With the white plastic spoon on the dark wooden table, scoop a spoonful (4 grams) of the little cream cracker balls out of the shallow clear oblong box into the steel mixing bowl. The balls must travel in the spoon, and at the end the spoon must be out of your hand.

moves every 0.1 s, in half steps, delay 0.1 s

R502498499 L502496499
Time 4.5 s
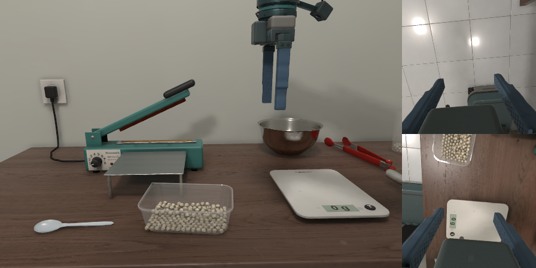C515 R536525373501600500499500600080e554462357 L436525209500600500499500600080e462462210

R499498498500504500500
R493498498500508500500
R486498496499514498500
R480498496500520497500
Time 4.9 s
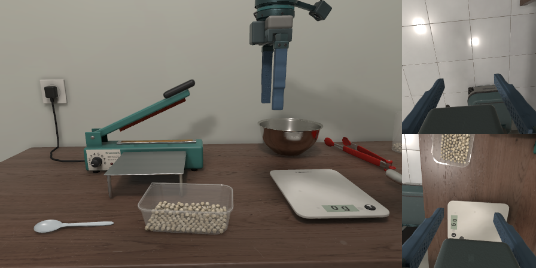C515 R535525373501600500503500600080e554462357 L436525209500600500499500600080e462462210

R472498495500528497500
R466496495500534497500
R463496495499536496500
R463496495499536496500
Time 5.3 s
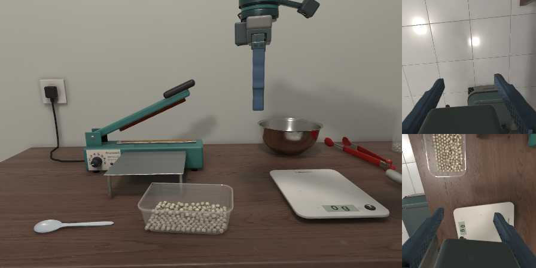C515 R529525372503600499525500597080e547462357 L436525209500600500499500600080e462462210

R463496495497536497500
R462496493497538497500
R464496492497538497500
R465496494497536497500
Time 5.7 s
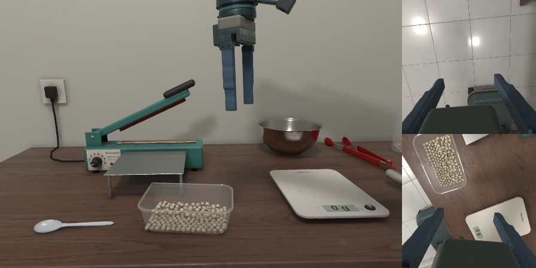C515 R520524371506600497550500587080e538462358 L436525209500600500499500600080e462462210

R463496495497536497500
R462496493497538497500
R462496493496538498500
R463496495496536498500
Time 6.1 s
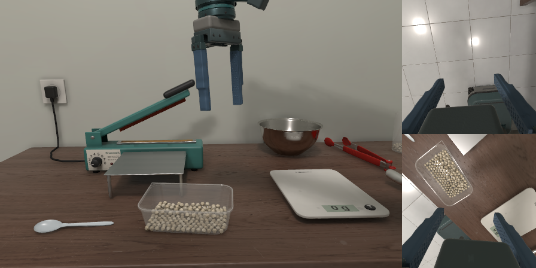C515 R512524370507599493572500570080e529462360 L436525209500600500499500600080e462462210

R463496495496536498500
R462496493496538498500
R462496493496538498500
R462494493496536498500
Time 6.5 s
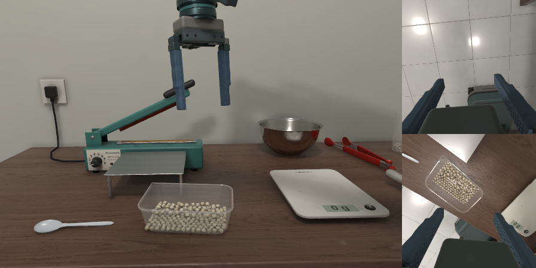C515 R504524369506599488588500547080e521462362 L436525209500600500499500600080e462462210

R463494495494536500500
R463496495494536500500
R463496495494538500500
R462496493494538500500
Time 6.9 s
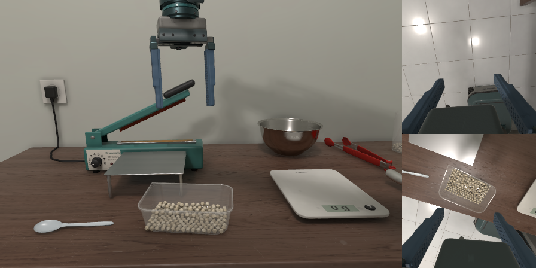C515 R495524368504599484598500522080e515462364 L436525209500600500499500600080e462462210

R462496493494536500500
R462496493496536501500
R462496493496536501500
R463496495496538501500
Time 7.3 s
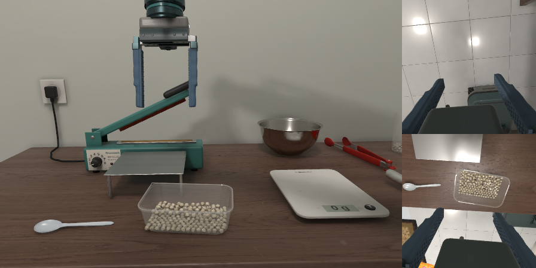C515 R487523366499598480600500494080e509462366 L436525209500600500499500600080e462462210

R463494495496538501500
R465494494496536501500
R463494495494536502500
R462494493495538504500
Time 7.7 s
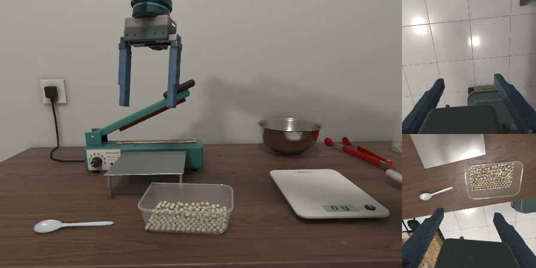C515 R479523365493597478595500468080e505462366 L436525209500600500499500600080e462462210

R462494493497538503500
R464494492497536503500
R462494493495536504500
R463494495495536504500
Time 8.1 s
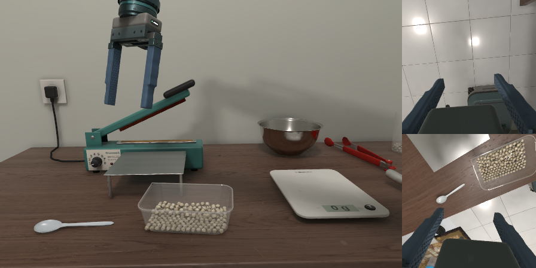C515 R470522364485596478582500443080e502462365 L436525209500600500499500600080e462462210

R463494495495538504500
R463494495497538505500
R463494495497536505500
R462494493498536504500
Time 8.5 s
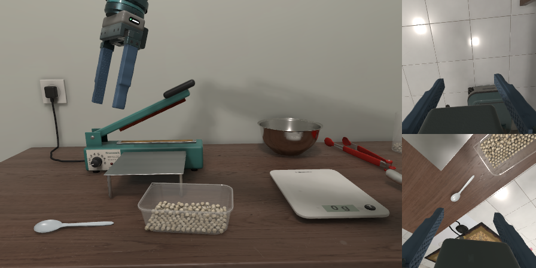C515 R462522363477595481563500422080e499462363 L436525209500600500499500600080e462462210

R462494493498538504500
R463494495497538505500
R463492495497536505500
R464492492500536506500
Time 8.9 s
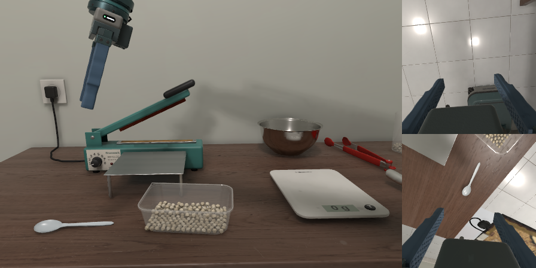C515 R454521362470594487539500408080e495462360 L436525209500600500499500600080e462462210

R466494492500534506500
R472494495498528504500
R479494497500522503500
R485494498500516503500
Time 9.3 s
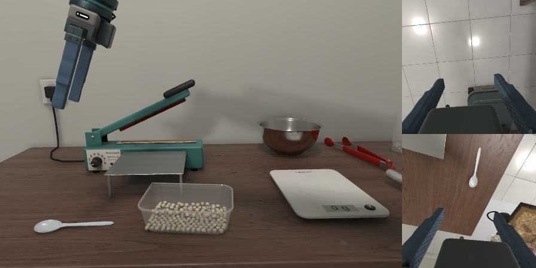C515 R447521361465594494517500402080e491462355 L436525209500600500499500600080e462462210

R492494497500510503500
R499496498
hold
hold
R502498499 L503498500
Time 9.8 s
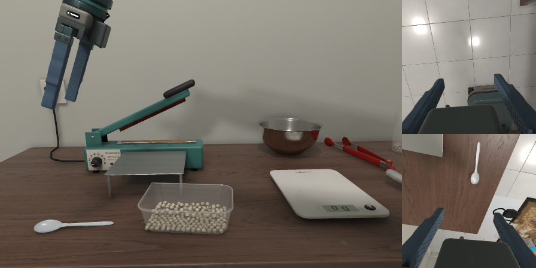C515 R445520361464593496511500401080e490462353 L436525209500600500499500600080e462462210

R502504499e499508498 L503504500e500508500
R502516499e497520500 L502516499e500520500
R502528499e497532500 L502530499e499532498
R502540499e497540500 L502542499e499540498
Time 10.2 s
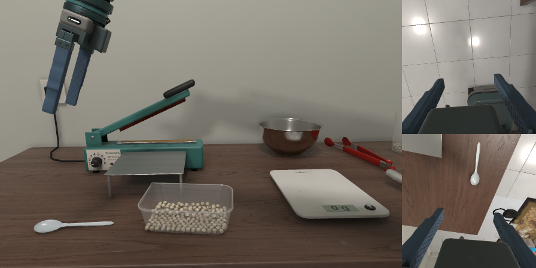C515 R445523360464593496511500401080e490464353 L436527209500600500499500600080e462464210

R503550500e492544499 L502550499e500544500
R503556500e489546499 L502556499e498546501
R502552499e492544499 L502554499e498544501
R502552499e494544500 L503556500e498544501
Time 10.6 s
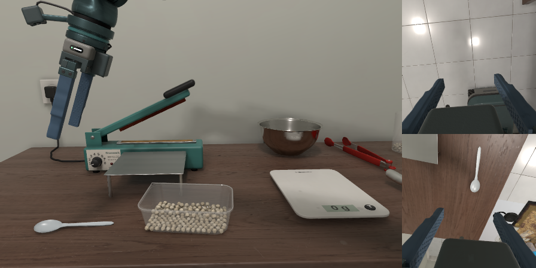C515 R445533361465594496511500401080e489473353 L436537209500600500499500600080e462473210

R502550499e497544500 L503554500e500544500
R500552500e497544500 L503554500e498544501
R500552500e496544501 L500556500e497544500
R503550500e499544498 L500554500e497544500
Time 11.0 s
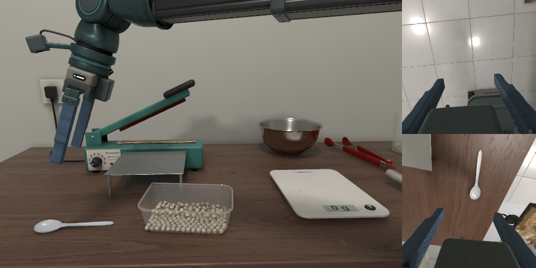C515 R445543361465594496511500401080e489483353 L436547209500600500499500600080e462483210

R503552500e499544498 L502554499e499544498
R502550499e497544500 L502554499e500544500
R502552499e497544500 L502554499e500544500
R502548499e500544500 L502550499e500544500
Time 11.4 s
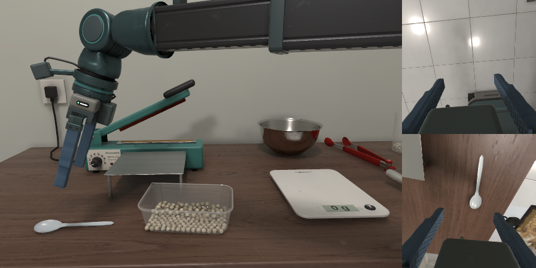C515 R445553361465594496511500401080e489493353 L436557209500600500499500600080e462493210

R502538499e506544500 L503540500e500544500
R503522500e506530500 L503526500e500530500
R503506500
hold
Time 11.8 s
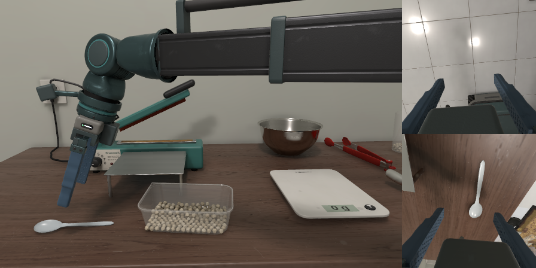C515 R445561361464593496511500401080e490502353 L436565209500600500499500600080e462502210

hold
hold
R507496483500498500460
R510496469500496500460
R510496475501498502460
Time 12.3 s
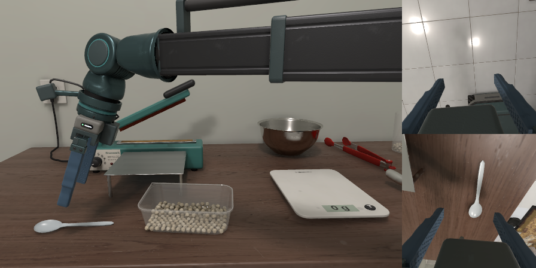C515 R445560359464593496512500401080e491502352 L436565209500600500499500600080e462502210

hold
R503496500500500500464
hold
hold
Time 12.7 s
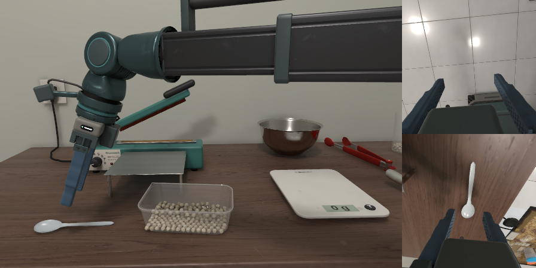C515 R446560356464593496513500401040e492502349 L436565209500600500499500600080e462502210

hold
hold
hold
hold
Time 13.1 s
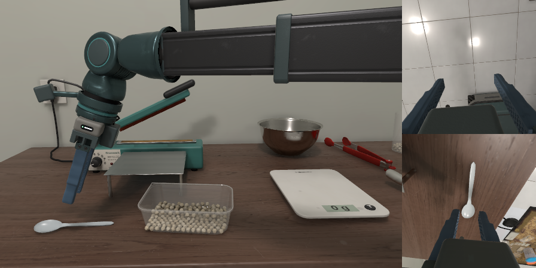C515 R446560357464593496513500401030e492502350 L436565209500600500499500600080e462502210

hold
R502496499
R502506499e498510501 L502506499e499510498
R502522499e498526501 L502524499e499526498
R500540500e496540501 L500540500e499540498
R500548500e494546500 L500548500e498546501
R502550499e494546500 L502550499e500546500
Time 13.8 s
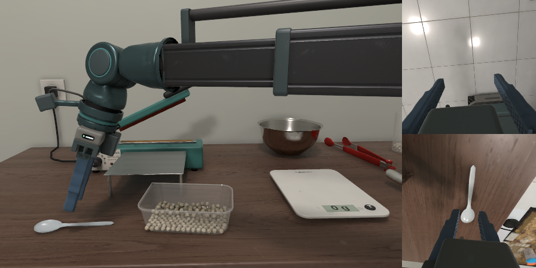C515 R446565357464593496513500401030e492507350 L436570209500600500499500600080e462507210

R502542499e500546500 L502544499e500546500
R502528499e503534500 L502530499e500534500
R503510500e501516502
L503496500
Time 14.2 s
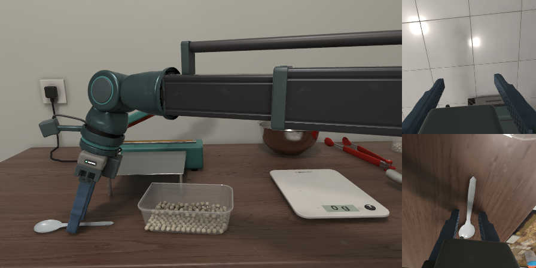C515 R446575356464593496513500401030e492516350 L436579209500600500499500600080e462516210

hold
hold
R502496499500500500470
hold
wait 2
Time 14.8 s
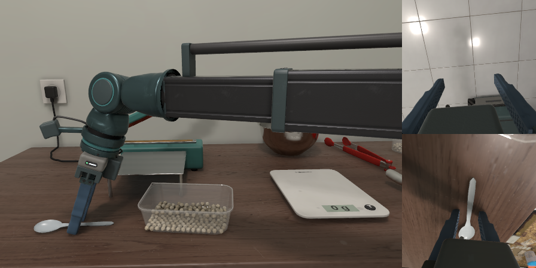C515 R446575356464593496513500401030e492516350 L436579209500600500499500600080e462516210

hold
hold
hold
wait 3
R500490500 L502492499
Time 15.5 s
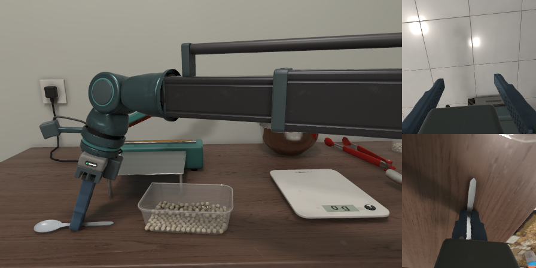C515 R446575356464593495513500401006e492516350 L436579209500600500499500600080e462516210

R500480500e498484501 L502480499e499484498
R503464500e500468500 L502464499e500468500
R503448500e504458502 L502450499e500458500
R502438499e508454501 L502438499e498454501
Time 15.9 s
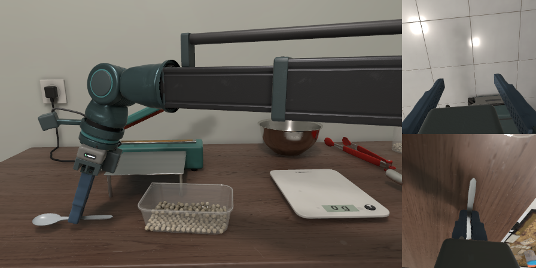C515 R446570357464593495513500401006e492513350 L436575209500600500499500600080e462513210

R502436499e508454501 L500436500e498454501
R502438499e506456500 L501438502e498456501
R502442499e501456502 L503438500e500456500
R502440499e500456500 L502438499e500456500
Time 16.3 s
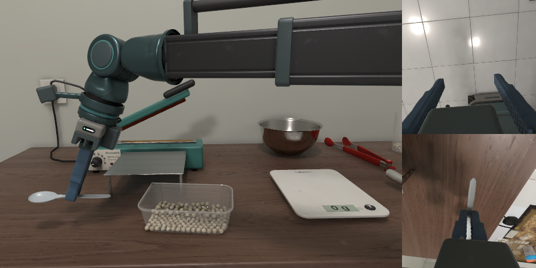C515 R446560356462592495513500401006e493503350 L436564209500600500499500600080e462503210

R500442500e500456500 L502438499e499456498
R501442502e498456501 L502440499e500456500
R503450500e496456501 L502446499e500456500
R502462499e494464500 L502460499e500464500
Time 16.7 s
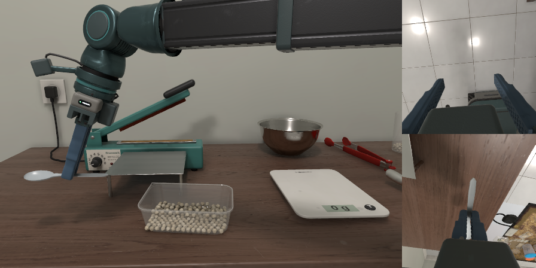C515 R446550357463593495513500401006e492493350 L436554209500600500499500600080e462493210

hold
R502494499
hold
hold
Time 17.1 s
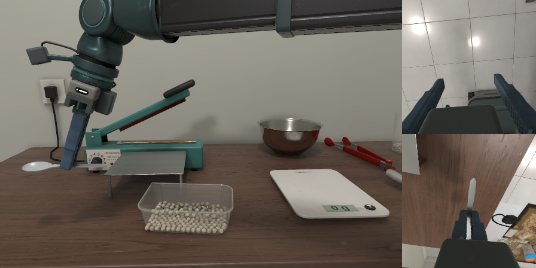C515 R446547356464593496513500401006e492488350 L436551209500600500499500600080e462488210

R504496499
R516498500500500497500
R528502499501502492500
R547506499501504486500
R561508497503506482500
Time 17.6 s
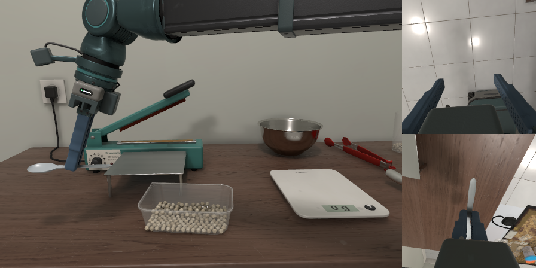C515 R449547356466594496512500401006e493488349 L436551209500600500499500600080e462488210

R580510497503506476500
R592510496502508472500
R598508496502508469500
R597504495502508469500
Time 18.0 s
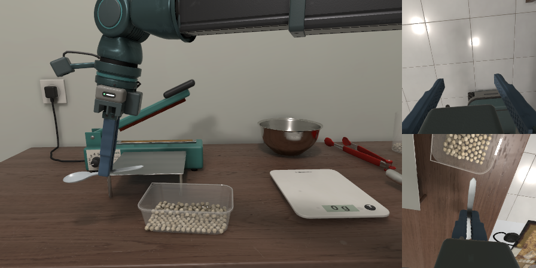C515 R465550356482598499508500400006e499488347 L436551209500600500499500600080e462488210

R597500495501508467500
R595496496501510467500
R597492498501510467500
R595488496498508467500
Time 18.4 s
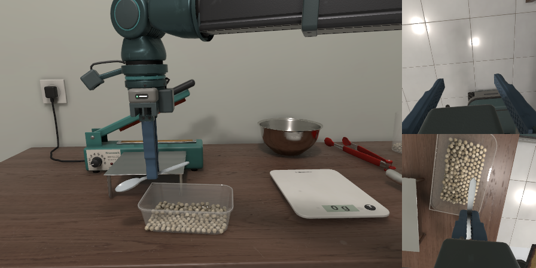C515 R485551355505600500501500400006e505488346 L436551209500600500499500600080e462488210

R595484496498508467500
R591480497499510469500
R581480498499508472500
R565480498497506476500
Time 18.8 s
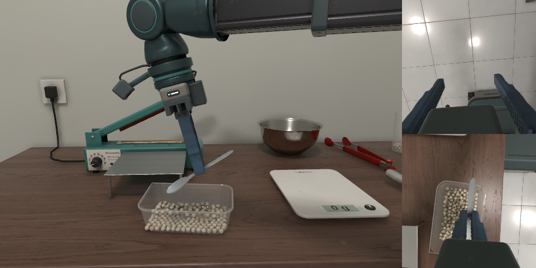C515 R505549355528596499494500400006e510488346 L436551209500600500499500600080e462488210

R550482499498504483500
R536486498499504487500
R520490498
hold
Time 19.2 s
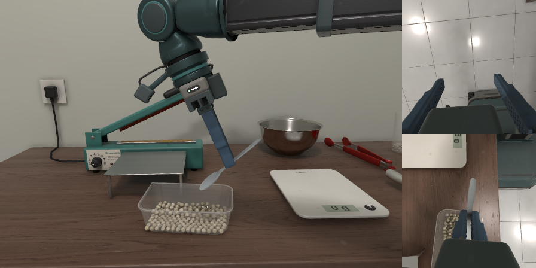C515 R516546355540591496490500400006e513488347 L436551209500600500499500600080e462488210

hold
hold
R502502499 L503500500
R502514499e498518501 L503514500e500518500
R502532499e498534501 L500532500e498534501
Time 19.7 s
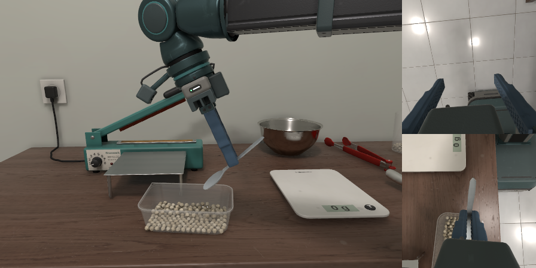C515 R517546355541591496490500400006e513488347 L436551209500600500499500600080e462488210

R500546500e501544502 L500546500e497544500
R502552499e506546500 L502552499e500546500
R503552500e506546500 L503552500e500546500
R503546500e501544502 L502548499e500544500
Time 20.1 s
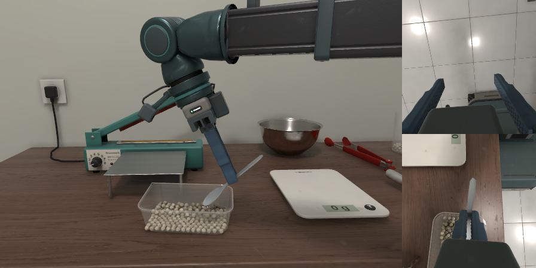C515 R516554355541591496490500400006e514497347 L436560209500600500499500600080e462497210

R500534500e493540501 L502536499e500540500
L502516499
hold
hold
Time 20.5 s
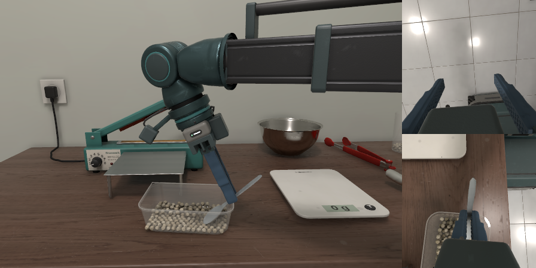C515 R516562355541591496490500400006e513505347 L436568209500600500499500600080e462505210

hold
hold
hold
hold
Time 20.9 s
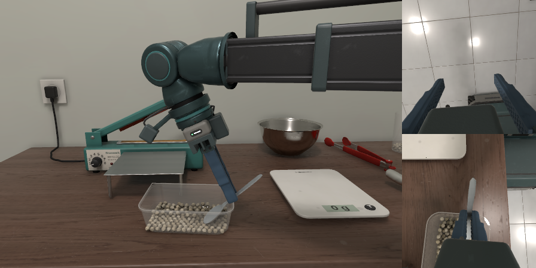C515 R516562355541591496490500400006e513504347 L436567209500600500499500600080e462504210

hold
hold
R494498500500500503500
R486502499500500506500
